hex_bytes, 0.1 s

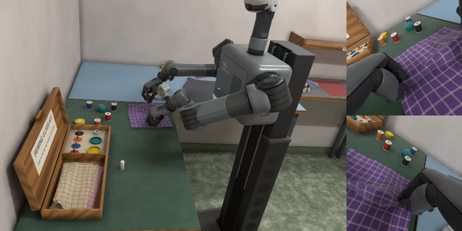R -41 772 1544, 2 99 -13, -99 0 -11, 0, tips 14 43 123, 24 52 126, 6 57 122, -14 43 56. L 1 810 1361, -4 98 20, 99 2 11, 3, tips 17 -40 121, 25 -60 124, 6 -59 121, -14 -43 57. Camera 1625, 6 48 87, 99 -12 0

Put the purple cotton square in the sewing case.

800800800800800800FFF800800800800800800800800800800800800800800800800800800DB87FC85980B8017DF8088007E780D800816870
